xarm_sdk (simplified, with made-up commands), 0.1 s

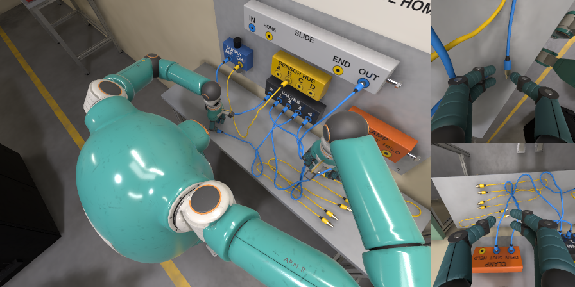R 338 -333 1053, 12 -1 -99, 0 100 -1, 24, tips 0 -21 145, 12 20 146, -12 20 146. L 340 131 815, 2 6 -100, -94 -34 -4, 24, tips 0 21 145, 12 -20 147, -12 -20 146. Base. Camera 11 -368 1675, 26 44 -86, 72 -68 -13
right.set_servo_cartesian([337.5, -332.6, 1053.5, -179.5, 7.0, -180.0])
right.set_gripper_position(161)
right.move_thumb(0.0, -20.9, 145.3)
right.move_index(11.5, 19.9, 146.3)
right.move_middle(-11.5, 20.2, 146.3)
left.set_servo_cartesian([340.4, 131.3, 814.5, -177.8, 2.6, -69.9])
left.set_gripper_position(164)
left.move_thumb(0.0, 21.2, 145.0)
left.move_index(11.5, -20.4, 146.6)
left.move_middle(-11.5, -20.0, 146.4)
base.move(0.0, 0.0, 0.0)

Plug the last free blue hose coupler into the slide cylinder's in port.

right.set_servo_cartesian([337.6, -332.7, 1053.4, -179.5, 7.0, -180.0])
right.set_gripper_position(162)
right.move_thumb(0.0, -21.2, 145.4)
right.move_index(11.5, 19.8, 146.2)
right.move_middle(-11.5, 20.3, 146.3)
left.set_servo_cartesian([335.6, 126.4, 796.1, -177.8, 2.7, -66.7])
left.move_thumb(0.0, 20.5, 145.1)
left.move_index(11.5, -20.1, 146.6)
left.move_middle(-11.5, -20.3, 146.5)
base.move(-0.1, 0.0, 0.0)
